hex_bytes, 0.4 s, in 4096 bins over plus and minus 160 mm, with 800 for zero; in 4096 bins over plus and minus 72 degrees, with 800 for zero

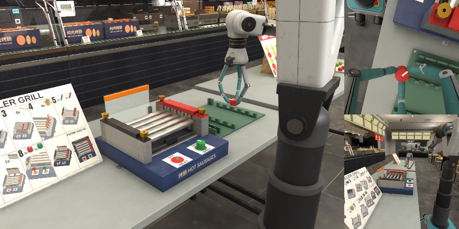R 231 381 1092, 1 100 0, -52 0 86, 25, tips 0 -18 198, 17 10 199, -16 10 199. Base. Camera 1326, -1 37 93, 100 2 0

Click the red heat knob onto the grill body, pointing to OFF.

CDF6666937F68009DDF18800800800800800800800800800800800800
